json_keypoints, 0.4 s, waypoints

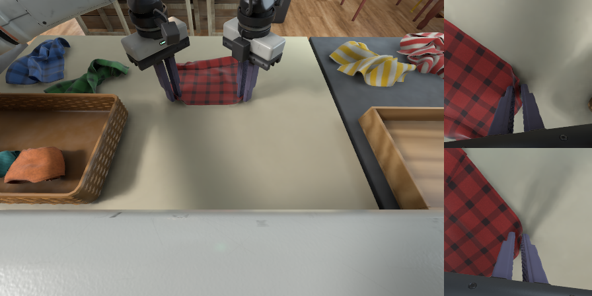R 514 -63 794, 0 0 -100, -71 -70 0, 12. L 515 135 793, 0 0 -100, -71 71 0, 13. Base. Head 0 60. Camera 136 0 1145, 50 0 -86, 0 -100 0
{"right": {"points": [514.4, -62.8, 913.5, 526.1, -51.3, 793.5, 502.9, -74.0, 793.5]}, "left": {"points": [514.4, 134.6, 913.5, 503.2, 146.2, 793.4, 526.4, 123.1, 793.5]}, "base": [0.0, 0.0, 0.000], "head": [0.000, 1.046]}

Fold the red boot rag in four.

{"right": {"points": [518.8, -59.7, 911.5, 526.9, -51.7, 791.6, 510.8, -67.5, 791.5]}, "left": {"points": [517.9, 130.7, 911.5, 510.0, 139.5, 791.5, 526.0, 123.3, 791.4]}, "base": [-0.1, 0.0, 0.000]}
